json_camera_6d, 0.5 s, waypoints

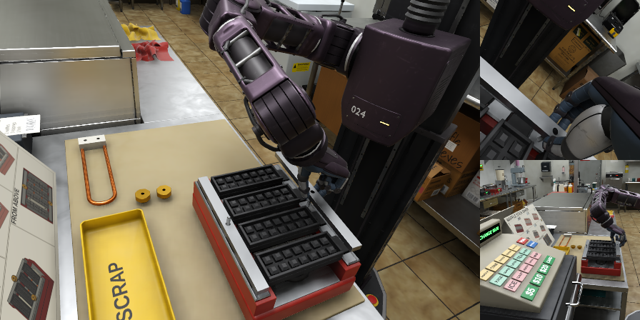R 125 54 558, -7 79 61, 91 -20 37, 13, tips 13 27 105, 20 53 105, 5 53 105, -8 33 51, -18 34 45. Base. Camera 484, 11 -79 -60
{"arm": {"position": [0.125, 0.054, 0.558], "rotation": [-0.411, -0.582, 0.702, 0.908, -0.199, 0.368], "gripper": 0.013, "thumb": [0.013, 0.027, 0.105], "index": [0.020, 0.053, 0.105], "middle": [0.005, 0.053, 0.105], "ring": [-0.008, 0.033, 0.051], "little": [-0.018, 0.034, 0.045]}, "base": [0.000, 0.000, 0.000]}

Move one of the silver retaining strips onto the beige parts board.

{"arm": {"position": [0.123, 0.045, 0.555], "rotation": [-0.384, -0.588, 0.712, 0.920, -0.182, 0.346], "gripper": 0.000, "thumb": [0.014, 0.042, 0.100], "index": [0.019, 0.046, 0.103], "middle": [0.005, 0.046, 0.102], "ring": [-0.008, 0.035, 0.048], "little": [-0.018, 0.035, 0.043]}, "base": [0.000, 0.000, 0.000]}
